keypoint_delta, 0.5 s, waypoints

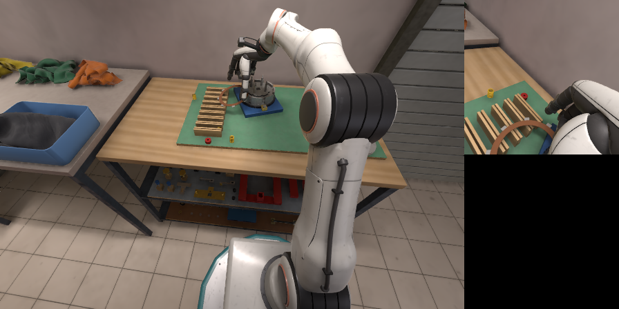R 18 440 725, -24 97 -9, -36 -1 93, 99, tips 21 -15 175, 21 149 176, 9 61 106, -14 57 93, -30 55 85. Base. Head 5 52. Camera 1313, 0 78 62, 100 0 0

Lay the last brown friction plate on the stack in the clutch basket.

R491537497500500503505501496t500501500i500500500m500500500r500500500l500500501 B500500500
